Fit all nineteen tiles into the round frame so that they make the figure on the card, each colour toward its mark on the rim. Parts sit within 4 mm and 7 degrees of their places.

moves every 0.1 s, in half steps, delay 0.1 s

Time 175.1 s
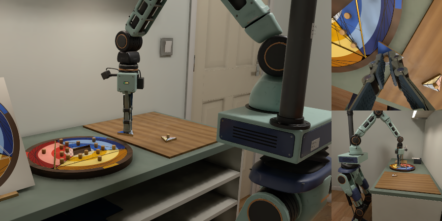C514 R468586544501600500510500599010e516451510

R461500481500570500500
R461500481500570500500
R461500481501568501500
R461500481499570501500
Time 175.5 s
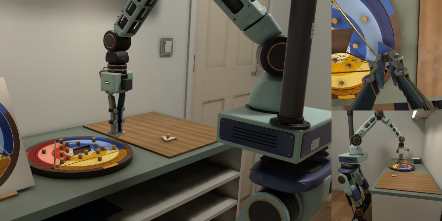C514 R459586540500600500560500580010e511455503

R460500480499570501500e473524462
R460502480500570500500
R461502478500570500500
R461504481500570500500
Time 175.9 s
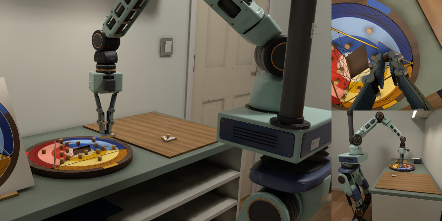C514 R450586536500600500592500539010e505461495

R463506483501568501500
R461508481500566503500
R464512481499564501500
R468518483499554501500
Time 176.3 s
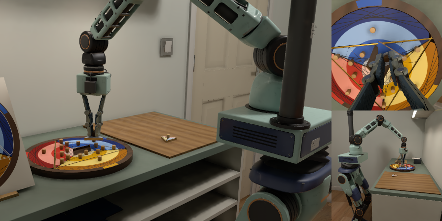C514 R442588532500600500599500487010e500467488

R472524487500540500500
R482522492500520500500
R493520495
R500512500
